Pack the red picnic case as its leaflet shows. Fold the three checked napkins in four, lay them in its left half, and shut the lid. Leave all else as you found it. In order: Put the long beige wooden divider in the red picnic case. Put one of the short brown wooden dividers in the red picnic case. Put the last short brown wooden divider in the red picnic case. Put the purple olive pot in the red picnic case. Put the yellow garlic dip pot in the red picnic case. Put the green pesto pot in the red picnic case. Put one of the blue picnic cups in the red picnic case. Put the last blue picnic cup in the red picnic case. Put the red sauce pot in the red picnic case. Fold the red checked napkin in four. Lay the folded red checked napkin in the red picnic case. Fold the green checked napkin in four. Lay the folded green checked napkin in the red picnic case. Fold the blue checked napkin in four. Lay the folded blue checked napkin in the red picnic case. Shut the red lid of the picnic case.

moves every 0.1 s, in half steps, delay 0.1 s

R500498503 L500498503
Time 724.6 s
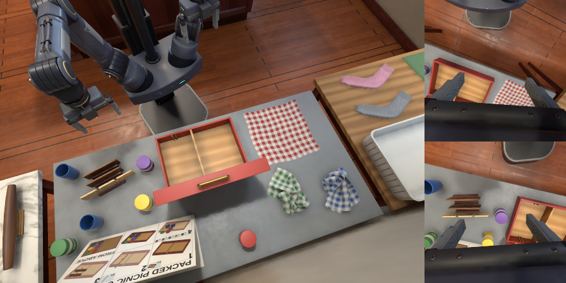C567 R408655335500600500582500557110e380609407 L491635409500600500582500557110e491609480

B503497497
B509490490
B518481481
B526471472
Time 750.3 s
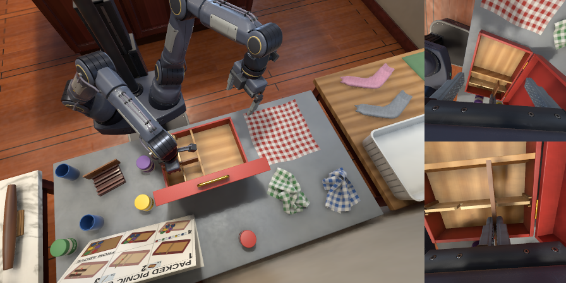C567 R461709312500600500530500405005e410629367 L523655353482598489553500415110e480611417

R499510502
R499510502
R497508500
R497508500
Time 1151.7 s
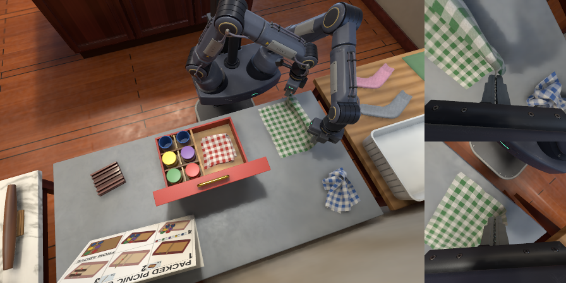C567 R583708394500600500547500588002e513614404 L603708336500600500589500454001e606626410

R453528489 L453530489
R453528489 L453530489
R455530490 L455528490
R456530491 L457528489
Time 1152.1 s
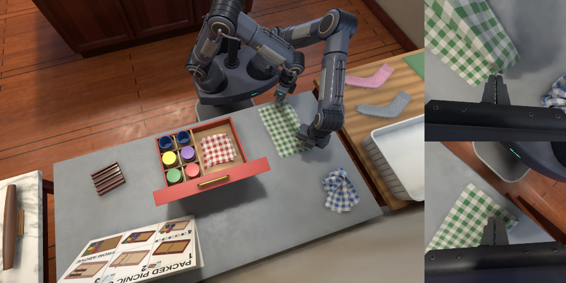C567 R573715392500600500547500588002e508613403 L593715333500600500589500454001e602628405

R459528491 L459528488
R460528489 L460528489
R463526492 L463524492
R465522493 L468522492
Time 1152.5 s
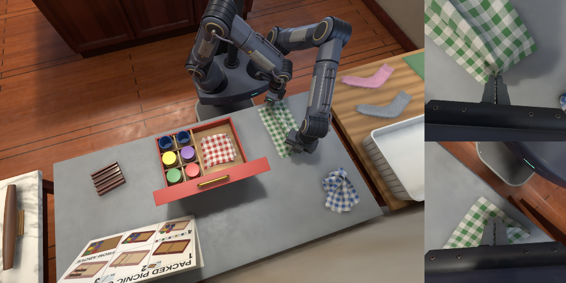C567 R565721389500600500547500588002e505613401 L584721330500600500589500454001e598631401

R469520494 L472520493
R475518493 L475518493
R478516495 L477516494
R480514497 L480514497
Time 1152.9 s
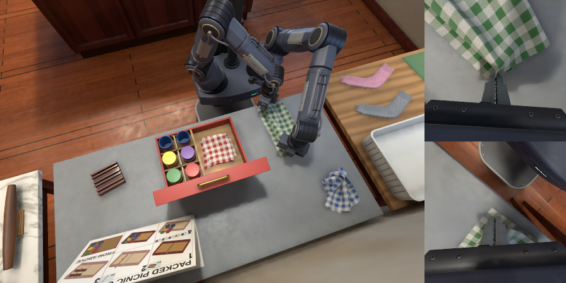C567 R559725387500600500547500588002e503613400 L578726329500600500589500454001e595634397

R484510498 L484510498
R488508499 L490506497
R493504499 L494502498
hold
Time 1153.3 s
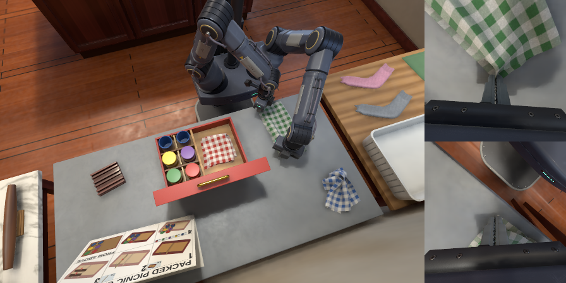C567 R556728386500600500547500588002e503613399 L576728328500600500589500454001e594635396

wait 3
R499500502500500500528 L500500503500500500528
hold
L499498502
hold
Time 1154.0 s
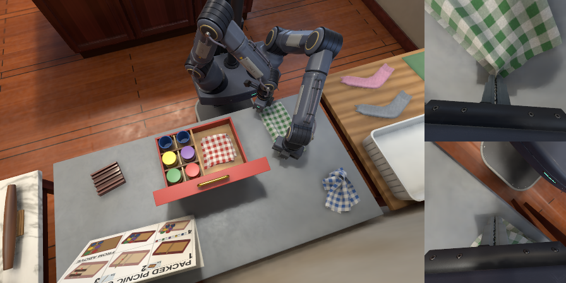C567 R556728386500600500547500589012e503613399 L575728328500600500589500454010e594635396

hold
hold
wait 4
R500496500
R499494502 L499494502
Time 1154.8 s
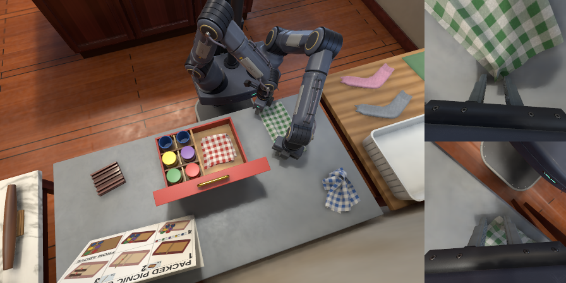C567 R556728386500600500547500588030e503613399 L575728328500600500589500454029e594635396

R498488503 L500488500
R496482505 L498480499
R496476505 L498476499
R496472505500498500500 L498470499500502500500
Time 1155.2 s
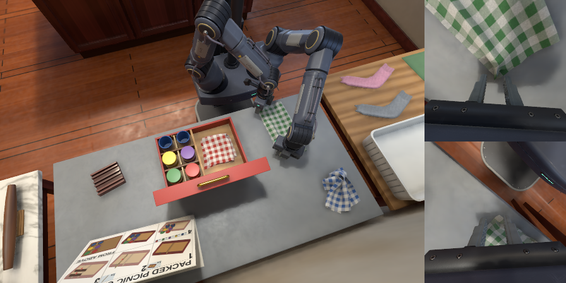C567 R555724387500600500547500588030e500612400 L575725327500600500589500454029e593634397

R496468502500496500540 L502468504500504500540
R495466496500492497500 L508466509499508502500
R496466492500488497500 L518464516499512502500
R497464488500484497500 L524462524499514502500
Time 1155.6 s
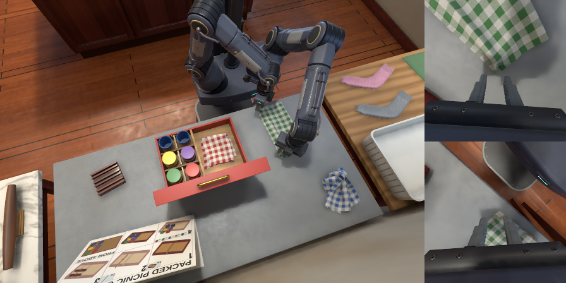C567 R554718386501600500541500591044e494610402 L577718329499600499586500449029e596631400

R497462485501482496500 L531462529499518504500
R497460485501480496500 L531462532499520504500
R498460483501480496500 L531460532498520503500
R496460482500480497500 L532458533498520503500
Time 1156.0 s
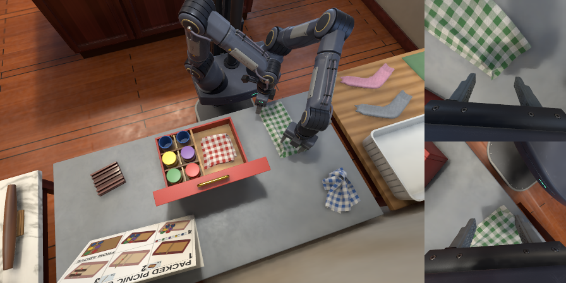C567 R554709382504600501528498596070e488610402 L584709335497600498578502437069e602625409

R498464480500480497500 L532462533499522504500
R499470479501478496500 L531468535499522504500
R503476477501478496500 L529476538499520502500
R505482471498478496500 L527482544499522502500
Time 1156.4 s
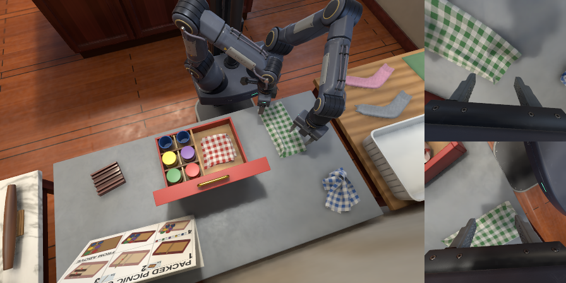C567 R554702377507600502512497599070e484610401 L590703342494600498567503425069e608621418

R507490465498478496500 L524488547499522502500
R511494460498478496500 L523494551497522500500
R511498460498478496500 L524498554497524500500
R510500462498478496500 L522498553499524502500
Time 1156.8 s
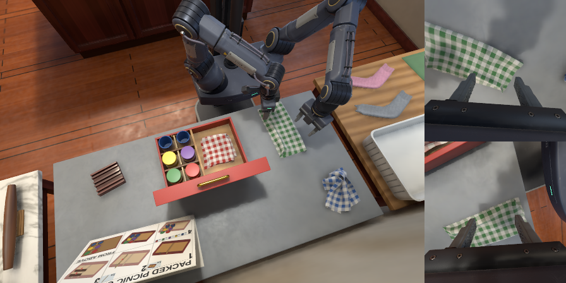C567 R556701369509600502495498600070e485611397 L596701353492600497553502415069e612618428

R511500460498476496500 L522498553499522502500
R511498460498478496500 L520500552497522500500
R510498465498480496500 L520500549497522500500
R508498468498480496500 L518498545499518502500
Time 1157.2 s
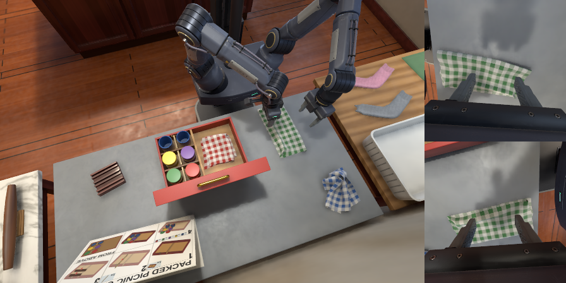C567 R559701360512599503478499598070e487614392 L601701364491600496537500407069e614615439

R507500475498486496500 L513498536499514502500
R505500484500490497500 L507498523500510500500
R502498491 L504498514500506500500
hold
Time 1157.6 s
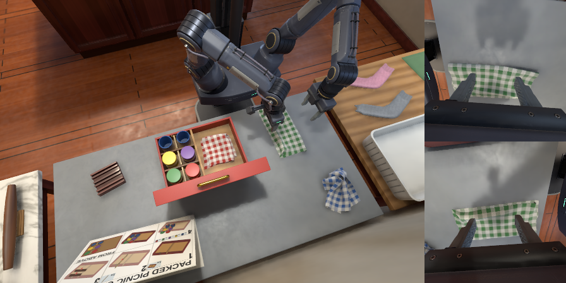C567 R560701356513599504470500595070e488615389 L603701369490599497530500405069e614614444

hold
hold
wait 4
R500506503 L494504501
R503514502500500500473 L493512499500500500472
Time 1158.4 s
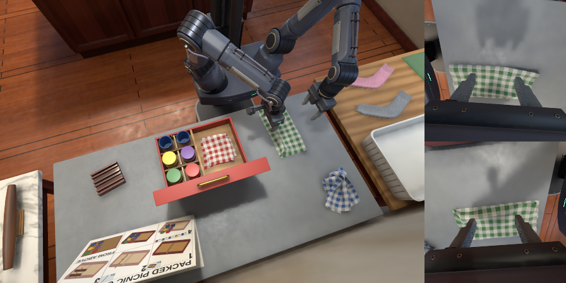C567 R560701356513599504470500596070e488615389 L603701369490599497530500405069e614614444

R506524502 L491524498
R509532505 L487532497
R512544504 L482542496
R515550504 L481550495
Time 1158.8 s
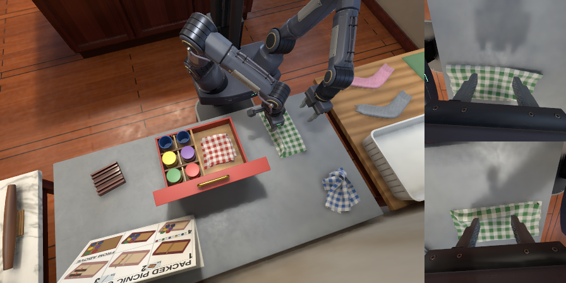C567 R562707356513599504470500596043e492617387 L600707368490599497530500405048e615615440

R516554505 L481552495
R515552507 L481552495
R511544506 L484544498
R509540505 L487540497
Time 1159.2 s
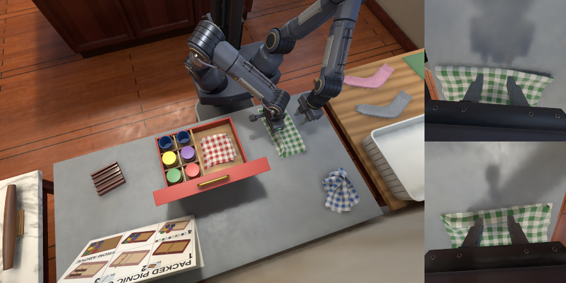C567 R565719357513599504470500596043e498620383 L597719367490599497530500405041e615618432

R508532503 L488532499
R506526502 L493526499
R503522502 L494520501
R503516502 L497516500
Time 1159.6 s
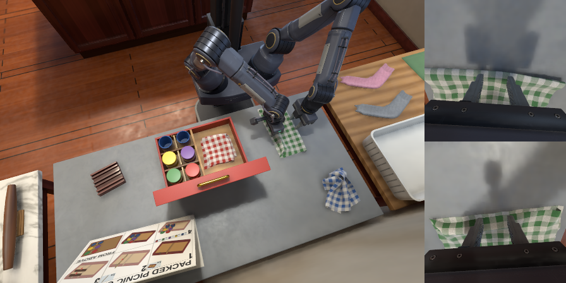C567 R567726358513599504470500595043e501623381 L595726366490599497530500405041e616619428

R500510503 L499510502
R500506503 L499506502
hold
L499500502
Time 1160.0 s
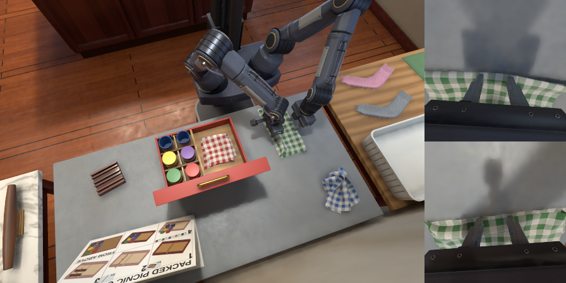C567 R568728358513599504470500596043e502623380 L595728366490599497530500405041e616620427

R499498502498498499497
hold
R499498502500500500500
R498498499500500500509
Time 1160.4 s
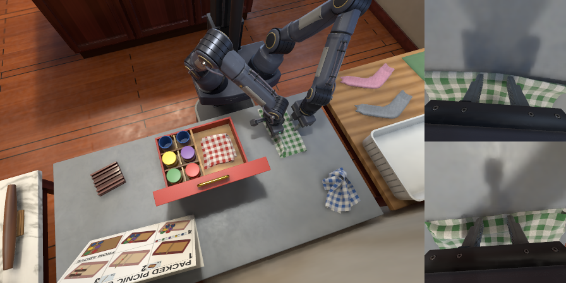C567 R568728358513599504470500595043e502623380 L595728366490599497530500405041e616620427

hold
hold
hold
hold
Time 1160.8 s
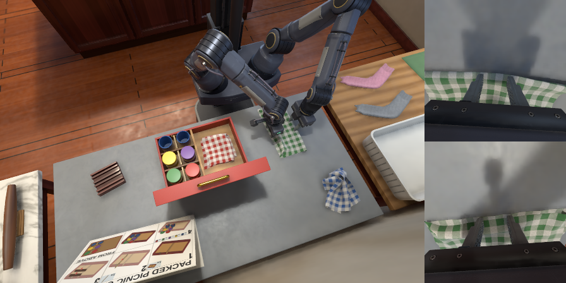C567 R568728358513599504470500595042e502623380 L595728366490599497530500405041e616620427

hold
R499500502 L499500502
R500502503 L497502500
R500504503 L497504500
R499504502 L499504502
R499504502 L499504502
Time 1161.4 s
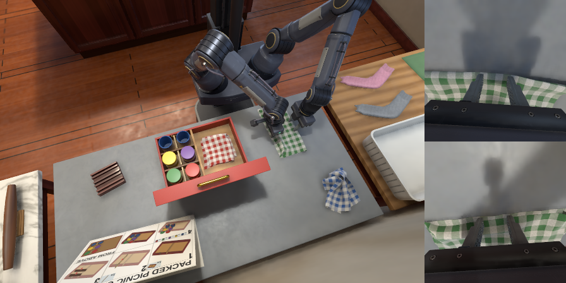C567 R568729358513599504470500595042e502623380 L595729366490599497530500405041e616620426

R499504502 L499504502
R499504502500500500494 L499504502501500498494
L499506502
L499504502500500500494
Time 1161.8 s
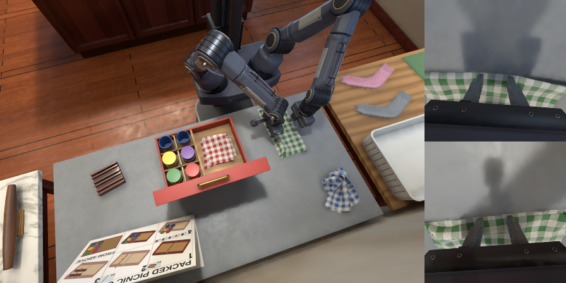C567 R568729358513599504470500595042e502624379 L595729366491600497530500405041e616620426

hold
hold
hold
hold
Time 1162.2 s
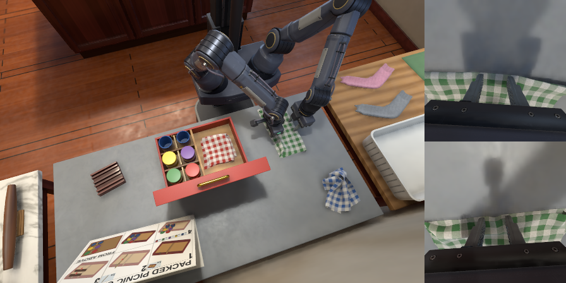C567 R568729358513599504470500595036e502624379 L595729366490599497530500405039e616620426

hold
hold
hold
R499504502500500500494 L499504502500500500494
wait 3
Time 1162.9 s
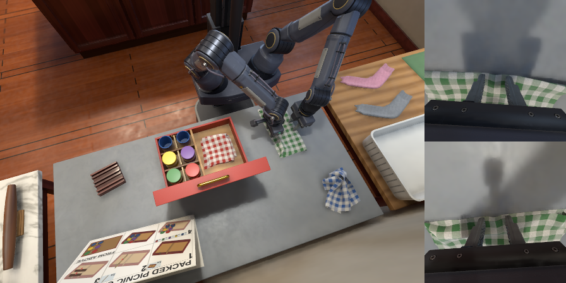C567 R568729358513599504470500595035e502624379 L594729366490599497530500405030e616620426

L500504503
hold
R497504500500500500495 L500504503500500500495
hold
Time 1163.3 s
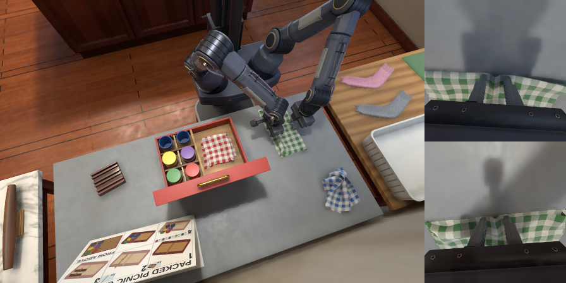C567 R568729358513599504470500595025e502624379 L595729366490599497530500405025e616620426

hold
hold
R499504502500500500495 L500504503500500500495
hold
hold
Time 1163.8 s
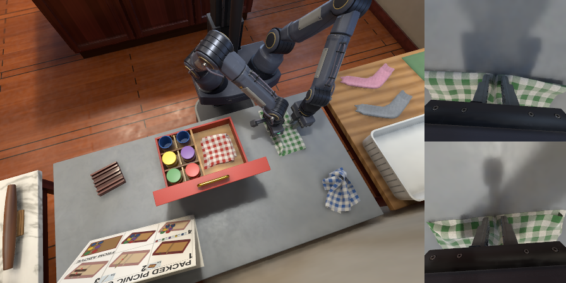C567 R568729358513599504470500595020e502624379 L595729366490599497530500405020e616620426

hold
R498504503500500500494 L500506503500500500494
hold
L500504503
hold
